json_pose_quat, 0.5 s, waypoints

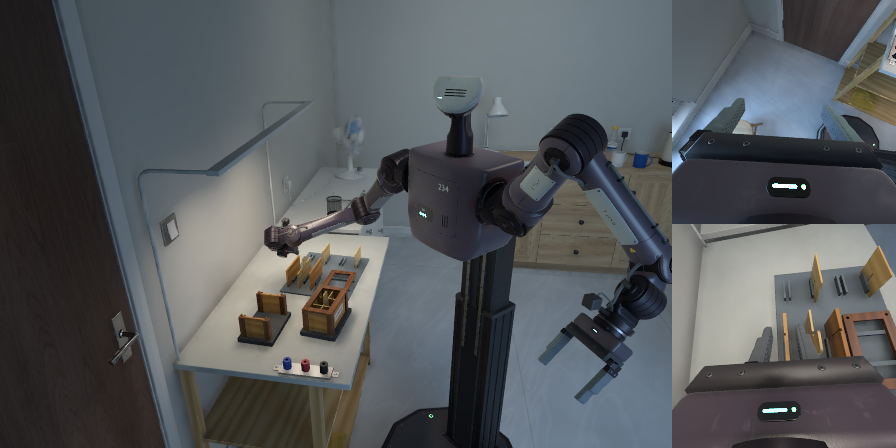R 240 -708 136, -58 -48 -66, -64 77 0, 32. L 269 510 377, 65 -21 -73, -38 -92 -8, 110. Base. Camera 1019 910 1055, -48 -78 -41, -84 54 -4
{"right": {"position": [0.240, -0.708, 0.136], "rotation": [0.386, 0.308, -0.859, 0.139], "gripper": 0.032}, "left": {"position": [0.269, 0.510, 0.377], "rotation": [0.035, 0.910, -0.197, 0.364], "gripper": 0.110}, "base": [0.000, 0.000, 0.000]}

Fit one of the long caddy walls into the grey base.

{"right": {"position": [0.224, -0.719, 0.080], "rotation": [0.384, 0.313, -0.858, 0.136]}}
